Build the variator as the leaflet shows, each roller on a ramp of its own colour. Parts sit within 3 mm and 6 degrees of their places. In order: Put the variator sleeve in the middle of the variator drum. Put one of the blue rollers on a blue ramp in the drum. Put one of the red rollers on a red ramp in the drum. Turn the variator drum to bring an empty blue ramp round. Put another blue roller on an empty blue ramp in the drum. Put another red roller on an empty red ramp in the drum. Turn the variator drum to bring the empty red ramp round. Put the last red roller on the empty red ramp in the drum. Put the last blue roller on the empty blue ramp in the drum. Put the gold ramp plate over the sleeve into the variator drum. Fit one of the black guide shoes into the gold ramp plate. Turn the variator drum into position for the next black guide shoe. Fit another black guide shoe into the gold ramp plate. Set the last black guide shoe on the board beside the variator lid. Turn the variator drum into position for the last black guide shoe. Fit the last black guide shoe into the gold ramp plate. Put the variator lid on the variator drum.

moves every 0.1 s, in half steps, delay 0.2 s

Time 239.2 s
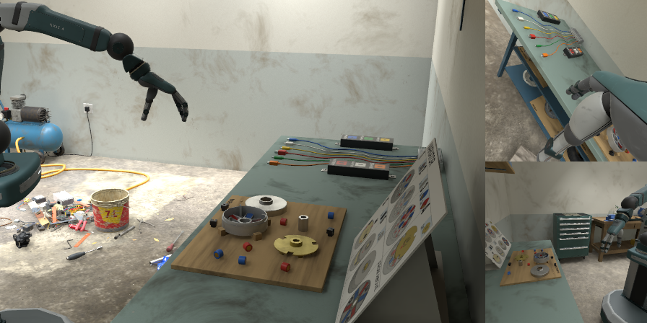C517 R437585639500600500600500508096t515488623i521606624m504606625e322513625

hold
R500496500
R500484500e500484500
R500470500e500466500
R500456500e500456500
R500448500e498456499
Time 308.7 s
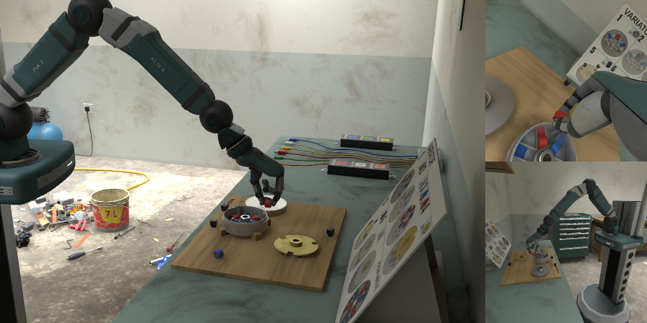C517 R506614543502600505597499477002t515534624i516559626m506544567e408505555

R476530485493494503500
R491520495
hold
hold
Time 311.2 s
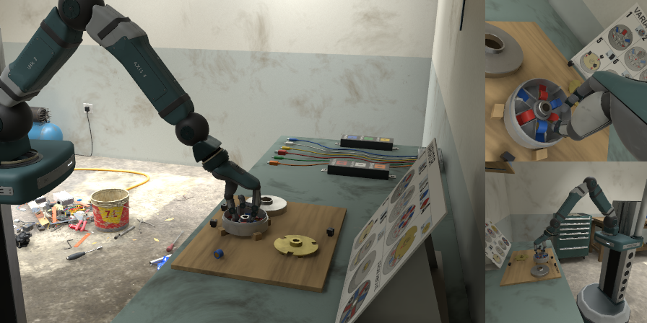C517 R497618538501600496599498485010t515529625i516564626m507544571e406504554

R466492432511530497500m500500502
R460514412514536497500
R455524405514540497500m500500502
R452526405514538497500
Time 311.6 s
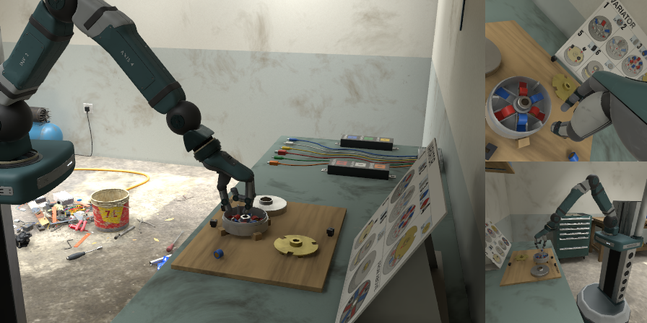C517 R491614526503600502594498467013t515527625i515566626m507544573e401501550

R457526410511536497500
R467518431508528498500
R479512454504518498500
R489504477501508498500
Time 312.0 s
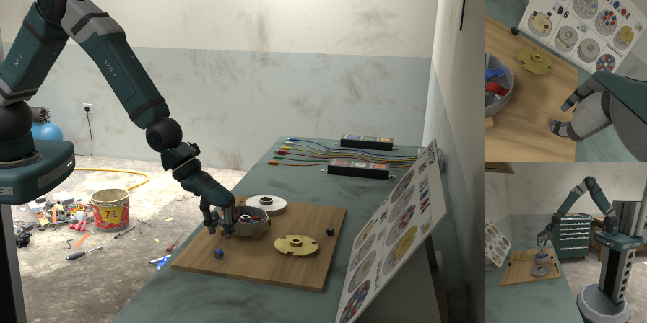C517 R483619510506599509583500445013t515527625i515566626m507544574e400502544

hold
hold
R498500499
R500502500
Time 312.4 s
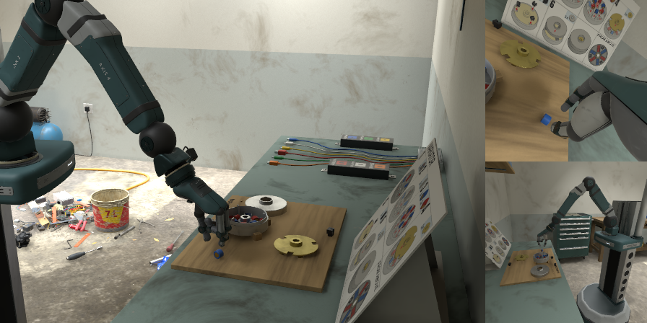C517 R481620506508599510580500440013t515527625i515566626m507544574e400502542

R502508504
R506516509
R508528510501498498500
R508536510
R505532508
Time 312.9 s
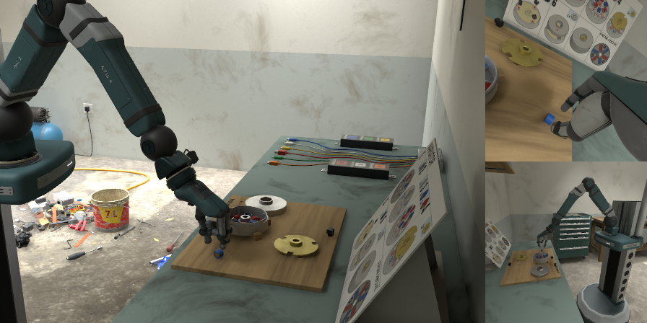C517 R482623507508599511581500441013t515527625i515566626m507544574e402504541

R502522504
R500512500
hold
hold
